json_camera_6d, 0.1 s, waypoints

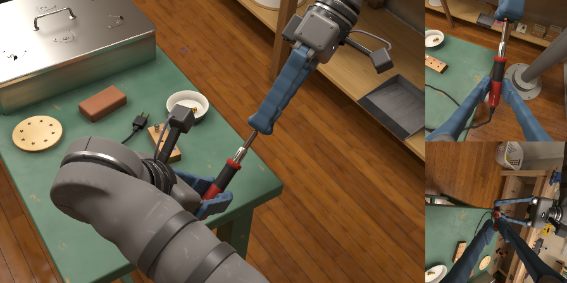R 71 -27 772, -54 83 13, -26 -2 -97, 6. L 1 76 784, 48 13 87, 69 54 -47, 19. Camera 1627, 4 -68 -73
{"right": {"position": [0.071, -0.027, 0.772], "rotation": [0.800, 0.556, -0.224, -0.256, -0.021, -0.967], "gripper": 0.006}, "left": {"position": [0.001, 0.076, 0.784], "rotation": [0.535, -0.828, -0.169, 0.694, 0.544, -0.471], "gripper": 0.019}}

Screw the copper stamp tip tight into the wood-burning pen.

{"right": {"position": [0.071, -0.028, 0.772], "rotation": [0.344, 0.354, -0.870, -0.767, -0.428, -0.478], "gripper": 0.000}, "left": {"position": [0.001, 0.076, 0.783], "rotation": [0.543, -0.823, -0.167, 0.689, 0.550, -0.472], "gripper": 0.000}}
